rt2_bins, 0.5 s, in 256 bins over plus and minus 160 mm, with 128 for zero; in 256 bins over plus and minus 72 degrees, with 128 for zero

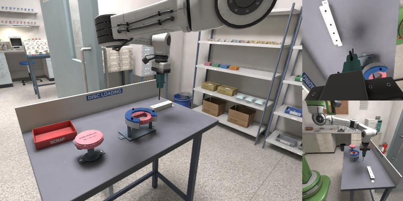R 764 -169 183, 0 1 -100, -100 5 0, 4. Base. Camera 123 438 441, 71 -61 -36, -64 -76 2

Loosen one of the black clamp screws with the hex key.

0 102 180 141 127 128 32 255 128 128 128
